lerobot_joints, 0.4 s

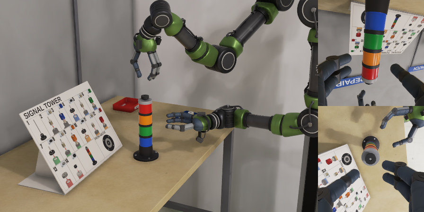R joints -31 48 83 -40 -110 -131, 639 39 329, 0 0 -100, -77 64 0, 38, tips 0 -28 146, 12 27 147, -12 27 147. L joints -42 -9 95 -91 -74 4, 548 50 142, 99 -14 0, 14 99 0, 65, tips 0 42 145, 12 -41 147, -12 -41 147. Torso joints 599. Base. Camera 714 1618 744, -7 -94 -32, -100 8 -1
{"right_j1.pos": -31.2, "right_j2.pos": 47.8, "right_j3.pos": 83.1, "right_j4.pos": -40.2, "right_j5.pos": -110.0, "right_j6.pos": -130.6, "right_grip.pos": 30, "right_thumb_x.pos": 0.0, "right_thumb_y.pos": -28.0, "right_thumb_z.pos": 145.5, "right_index_x.pos": 11.5, "right_index_y.pos": 26.6, "right_index_z.pos": 146.6, "right_middle_x.pos": -11.5, "right_middle_y.pos": 26.6, "right_middle_z.pos": 146.6, "left_j1.pos": -41.8, "left_j2.pos": -9.4, "left_j3.pos": 95.2, "left_j4.pos": -91.2, "left_j5.pos": -73.8, "left_j6.pos": 4.5, "left_grip.pos": 52, "left_thumb_x.pos": 0.0, "left_thumb_y.pos": 41.6, "left_thumb_z.pos": 145.4, "left_index_x.pos": 11.5, "left_index_y.pos": -40.5, "left_index_z.pos": 146.6, "left_middle_x.pos": -11.5, "left_middle_y.pos": -40.5, "left_middle_z.pos": 146.6, "t1.pos": 599.5, "forward.pos": 0.0, "left.pos": 0.0, "turn_left.pos": 0.0}

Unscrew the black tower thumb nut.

{"right_j1.pos": -31.4, "right_j2.pos": 48.2, "right_j3.pos": 77.6, "right_j4.pos": -43.8, "right_j5.pos": -112.9, "right_j6.pos": -119.1, "right_grip.pos": 30, "right_thumb_x.pos": 0.0, "right_thumb_y.pos": -28.3, "right_thumb_z.pos": 145.6, "right_index_x.pos": 11.5, "right_index_y.pos": 27.4, "right_index_z.pos": 146.7, "right_middle_x.pos": -11.5, "right_middle_y.pos": 27.4, "right_middle_z.pos": 146.7, "left_j1.pos": -41.8, "left_j2.pos": -9.4, "left_j3.pos": 95.1, "left_j4.pos": -91.3, "left_j5.pos": -73.8, "left_j6.pos": 4.6, "left_grip.pos": 52, "left_thumb_x.pos": 0.0, "left_thumb_y.pos": 41.4, "left_thumb_z.pos": 144.8, "left_index_x.pos": 11.5, "left_index_y.pos": -40.8, "left_index_z.pos": 146.0, "left_middle_x.pos": -11.5, "left_middle_y.pos": -40.8, "left_middle_z.pos": 146.0, "t1.pos": 599.4, "forward.pos": 0.1, "left.pos": -0.1, "turn_left.pos": 0.0}
